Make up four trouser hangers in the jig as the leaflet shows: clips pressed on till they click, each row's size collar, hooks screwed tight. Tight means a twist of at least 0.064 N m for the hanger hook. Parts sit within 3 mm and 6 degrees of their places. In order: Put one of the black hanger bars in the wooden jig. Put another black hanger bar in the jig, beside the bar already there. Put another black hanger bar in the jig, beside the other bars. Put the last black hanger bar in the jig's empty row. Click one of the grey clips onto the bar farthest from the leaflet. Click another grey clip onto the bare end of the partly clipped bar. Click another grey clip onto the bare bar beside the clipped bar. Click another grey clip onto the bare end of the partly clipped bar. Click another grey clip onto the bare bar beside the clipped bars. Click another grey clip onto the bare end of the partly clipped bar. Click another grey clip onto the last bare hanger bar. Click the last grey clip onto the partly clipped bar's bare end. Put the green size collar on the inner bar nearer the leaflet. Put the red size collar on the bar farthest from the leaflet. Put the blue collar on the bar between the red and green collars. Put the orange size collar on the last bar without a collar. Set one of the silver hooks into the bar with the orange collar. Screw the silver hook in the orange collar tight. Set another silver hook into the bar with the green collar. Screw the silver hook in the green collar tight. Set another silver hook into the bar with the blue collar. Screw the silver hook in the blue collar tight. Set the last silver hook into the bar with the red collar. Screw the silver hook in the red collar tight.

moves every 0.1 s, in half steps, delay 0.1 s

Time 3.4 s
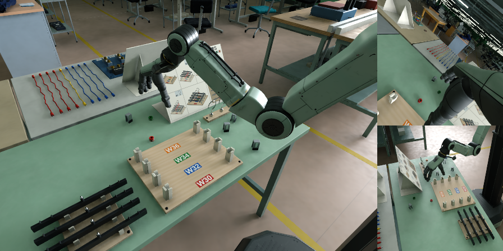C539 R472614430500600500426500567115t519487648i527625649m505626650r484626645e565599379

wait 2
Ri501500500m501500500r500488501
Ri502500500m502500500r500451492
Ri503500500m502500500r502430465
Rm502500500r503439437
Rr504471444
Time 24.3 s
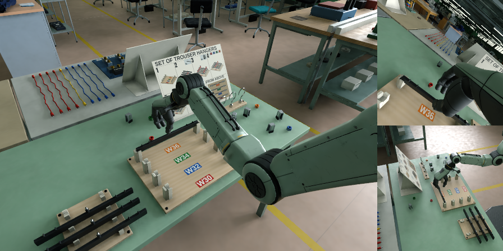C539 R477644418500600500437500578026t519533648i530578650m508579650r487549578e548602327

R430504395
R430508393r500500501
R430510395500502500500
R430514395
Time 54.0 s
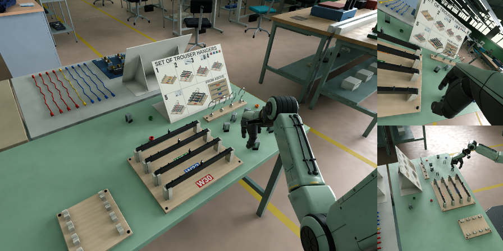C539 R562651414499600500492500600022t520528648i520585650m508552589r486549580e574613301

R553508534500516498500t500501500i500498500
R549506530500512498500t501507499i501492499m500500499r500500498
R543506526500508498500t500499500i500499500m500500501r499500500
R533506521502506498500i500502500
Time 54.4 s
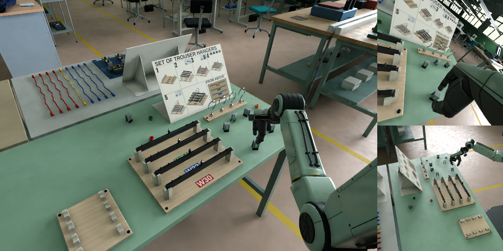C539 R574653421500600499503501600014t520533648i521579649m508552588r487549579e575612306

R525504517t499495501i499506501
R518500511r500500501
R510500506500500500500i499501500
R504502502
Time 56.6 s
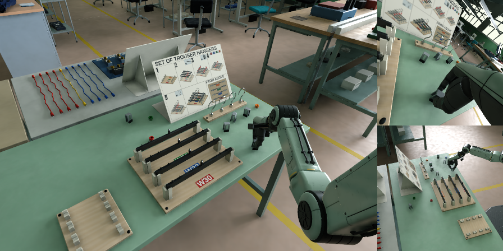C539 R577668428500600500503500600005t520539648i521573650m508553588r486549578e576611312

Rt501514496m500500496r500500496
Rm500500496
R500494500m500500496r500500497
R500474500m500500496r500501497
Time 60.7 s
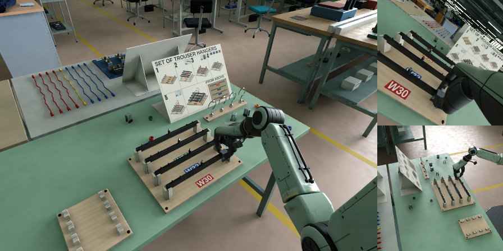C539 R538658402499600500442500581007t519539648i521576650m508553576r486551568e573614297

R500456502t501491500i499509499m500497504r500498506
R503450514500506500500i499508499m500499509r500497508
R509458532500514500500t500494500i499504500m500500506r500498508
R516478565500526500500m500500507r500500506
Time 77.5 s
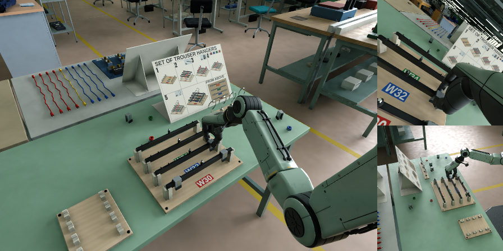C539 R527657417500600500445500584005t519538648i521571650m508554576r486552568e569611312

Rt502511497i502489496
Rt501504499i501496499
R498502498t500499500i500501500
hold
R498500498t500499500
R498494500i500501500
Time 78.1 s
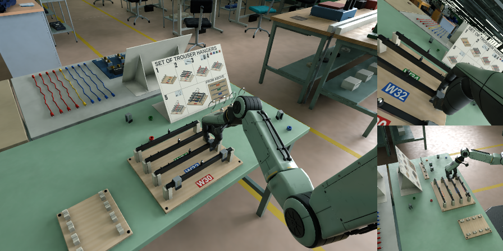C539 R527658417500600500445500584007t519537648i521573650m508554576r486552568e569611311

R500472500t500497500i499503500
R502450502500502500500t501493500i499509500m500499503r500499503
R510444504500516500500t501491500i499510499m500500505r500498507
R518446509500532500500t501494500i499508500m500497507r500497508
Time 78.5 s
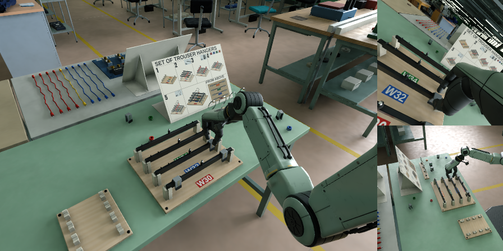C539 R527652417500600500445500584012t519534648i521576650m509553576r486551568e568611312

R525456515498544500500t500498500m499499508r500498508
R533466521498554498500m499500507
R537472523500556498500r500500503
R537472523500552498500m500500503
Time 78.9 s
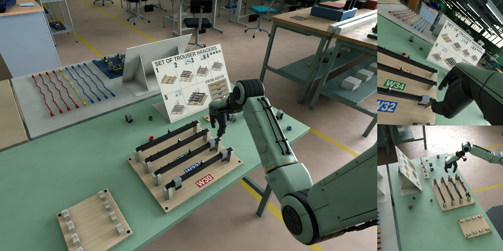C539 R532642420500600499475501597021t520528648i520584650m508552586r486548578e567610313

R535472521500538498500m500500503r500500501
R529476519500522500500
R518486511500510500500
R506496504500504498500
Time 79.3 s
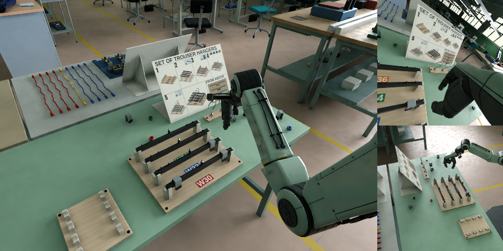C539 R540636424499600500504501600021t520528648i520584650m508552589r486548579e566609317

hold
R500500500
hold
hold
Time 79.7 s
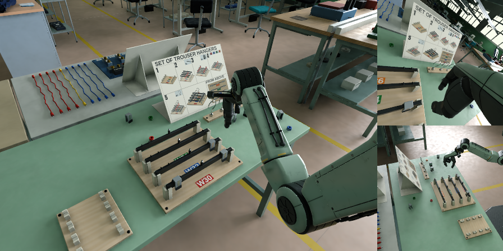C539 R541636425500600500506500600021t520528648i520584650m508552590r486548579e566609317

hold
R502500500
hold
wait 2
B503500499
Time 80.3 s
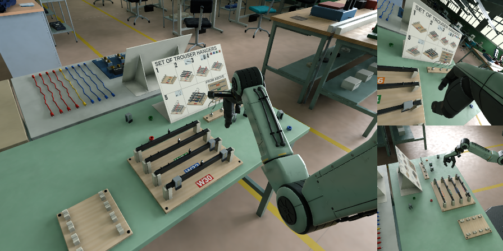C539 R541636425500600500506500600021t520528648i520584650m508552590r486548579e566609317

B512500496
B524500492
B535500488
R500506508 B544499485
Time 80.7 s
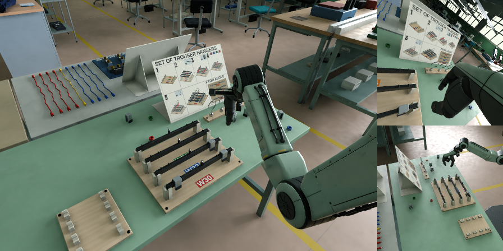C539 R543635429500600500508500600021t520528648i520584650m508552590r486548579e567609323

B550499482
B553499482
B554499481
B551499482
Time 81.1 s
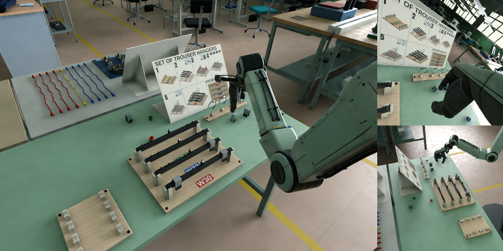C539 R553636456500600500514500599021t520528648i520584650m508552590r486548579e571609351

B544499485
B535500488
B525500492
B513500495
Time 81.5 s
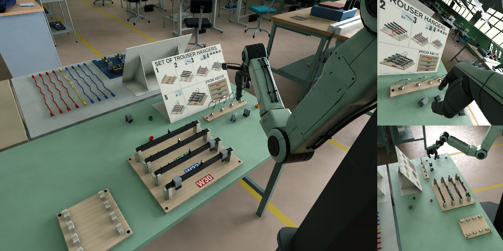C539 R561636475500600499518501598021t519528648i520584650m508552590r486548579e573609365

hold
hold
hold
hold
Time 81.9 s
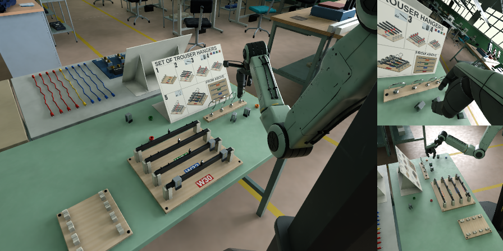C539 R562636477500600499518501598021t519528648i520584650m508552590r486548579e574609368

hold
hold
hold
R502500500
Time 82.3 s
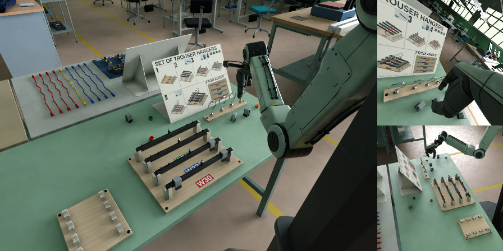C539 R562636477500600500518500598021t520528648i520584650m508552590r486548579e574609368

R512514504500508500500
R524528511500516500500
R529534515500530500500
R529534515500542500500
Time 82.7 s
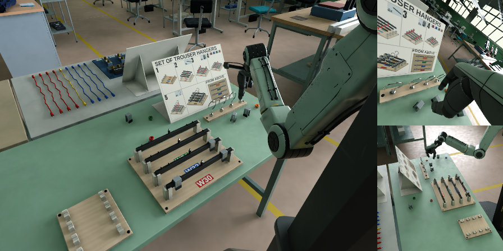C539 R565639478500600499524501597021t520528648i520584650m508552590r486548579e574609368

R529534515502548498500
R529534515502550498500
R529534515500548498500
R531534515500542498500
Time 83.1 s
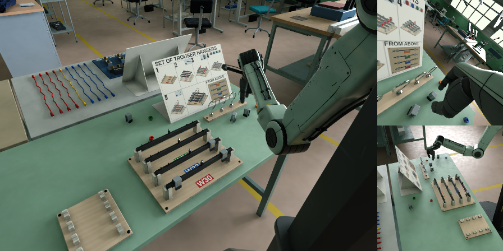C539 R572647482500600500556500583021t520528648i520584650m508552590r486548579e573608372

R526530513500528500500
R520524509500514500500
R512510504502506498500
R504502500
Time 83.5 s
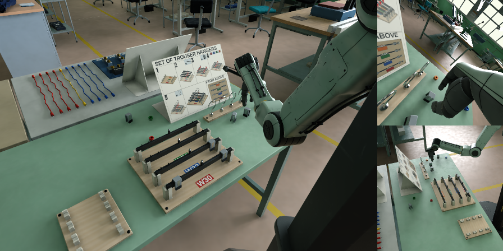C539 R578654485500600500574500567021t519528648i520584650m508552590r486548579e572606377

R500500500500500500500
hold
R500500500
hold
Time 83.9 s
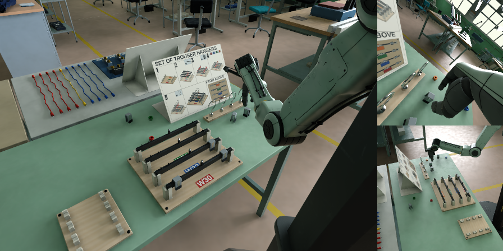C539 R578654485500600500574500567021t520528648i520584650m508552590r486548579e572606377

hold
R504520510500502500500t500501500i500497500
R509540518500504500500t500504500i501494500
R507550514500504500500
R504552506t500504500i501494500
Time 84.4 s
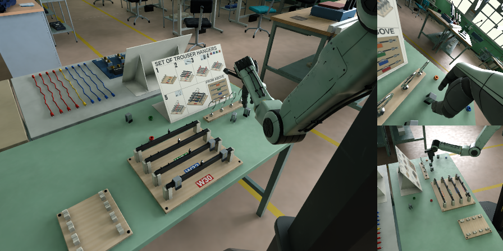C539 R579658487500600500575500566019t520530648i520582650m508552590r486548579e572605379

R500540502t500503500i500494500
R500524500t500503500i500494500
R500512498t500503500i500494500
Rt500504500i501494500
